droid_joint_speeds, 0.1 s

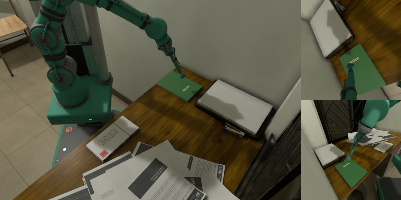R joints -93 -2 24 102 -14 33 -112, 41 584 96, 2 46 -89, 36 -83 -42, 40. Torso joints 381. Camera 873 355 833, -67 5 -74, 7 100 0

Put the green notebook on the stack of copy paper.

[-0.22, 0.22, -0.05, -0.10, -0.27, 0.60, 0.14, 0.00, 0.000]
